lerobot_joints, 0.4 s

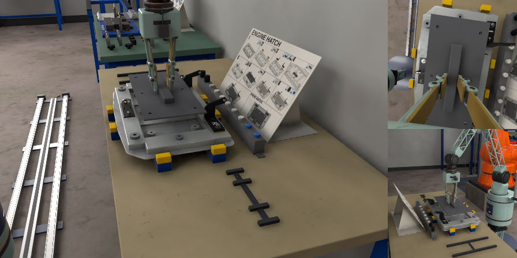R joints -19 27 113 0 41 109, 666 221 142, 0 0 -100, 100 0 0, 33. Torso joints 21. Camera 468 -842 558, 24 84 -48, 96 -28 0
{"j1.pos": -19.0, "j2.pos": 26.9, "j3.pos": 112.6, "j4.pos": 0.5, "j5.pos": 40.6, "j6.pos": 108.8, "grip.pos": 19, "t1.pos": 21.5}

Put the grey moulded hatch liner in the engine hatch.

{"j1.pos": -19.2, "j2.pos": 29.4, "j3.pos": 114.4, "j4.pos": -0.3, "j5.pos": 36.1, "j6.pos": 109.5, "grip.pos": 13, "t1.pos": 21.7}
